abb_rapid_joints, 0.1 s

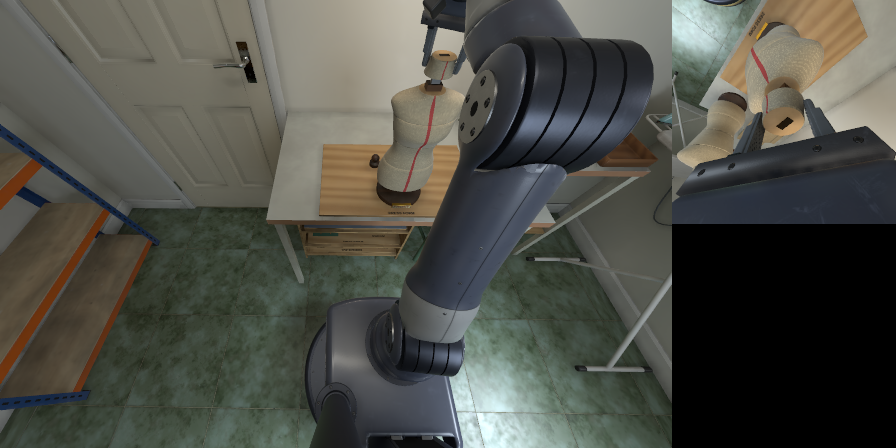R joints 6 26 42 -6 99 23, 560 -71 428, 20 -12 -97, 51 86 0, 56. Torso joints 453. Base. Camera 10 153 664, 53 0 -85, 0 -100 0
MoveAbsJ [5.7,26.1,41.9,-5.5,99.5,23.2], vmax, fine, tool0;
g_MoveTo 56.4;
Set_torso [452.5];
Set_base [0.0,0.0,0.0];

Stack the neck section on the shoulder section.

MoveAbsJ [5.8,25.7,43.6,-5.5,98.2,23.3], vmax, fine, tool0;
g_MoveTo 46.5;
Set_base [0.0,0.2,0.0];
